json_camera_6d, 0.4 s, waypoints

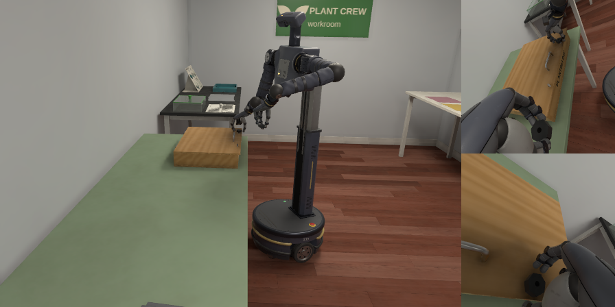R 55 -159 2471, -2 94 33, -92 -14 36, 53, tips 15 13 124, 24 80 126, 6 81 126, -10 41 64, -21 39 59. L 173 -155 1970, -2 94 33, 60 28 -75, 25, tips 15 -26 124, 24 -66 125, 5 -67 125, -10 -43 56, -22 -42 51. Base. Camera 1588, 2 -94 -33
{"right": {"position": [0.055, -0.159, 2.471], "rotation": [-0.389, 0.298, -0.872, -0.921, -0.142, 0.363], "gripper": 0.053, "thumb": [0.015, 0.013, 0.124], "index": [0.024, 0.080, 0.126], "middle": [0.006, 0.081, 0.126], "ring": [-0.010, 0.041, 0.064], "little": [-0.021, 0.039, 0.059]}, "left": {"position": [0.173, -0.155, 1.970], "rotation": [0.798, -0.188, 0.572, 0.602, 0.276, -0.750], "gripper": 0.025, "thumb": [0.015, -0.026, 0.124], "index": [0.024, -0.066, 0.125], "middle": [0.005, -0.067, 0.125], "ring": [-0.010, -0.043, 0.056], "little": [-0.022, -0.042, 0.051]}, "base": [0.000, 0.000, 0.000]}

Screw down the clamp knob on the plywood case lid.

{"right": {"position": [0.057, -0.159, 2.471], "rotation": [0.234, 0.327, -0.915, -0.972, 0.062, -0.226], "gripper": 0.053, "thumb": [0.015, 0.013, 0.124], "index": [0.024, 0.080, 0.126], "middle": [0.006, 0.081, 0.126], "ring": [-0.010, 0.041, 0.065], "little": [-0.022, 0.039, 0.060]}, "left": {"position": [0.172, -0.156, 1.971], "rotation": [0.804, -0.185, 0.566, 0.595, 0.278, -0.754], "gripper": 0.011, "thumb": [0.016, -0.047, 0.118], "index": [0.023, -0.059, 0.123], "middle": [0.006, -0.055, 0.120], "ring": [-0.010, -0.043, 0.055], "little": [-0.021, -0.040, 0.052]}, "base": [0.000, 0.000, 0.001]}
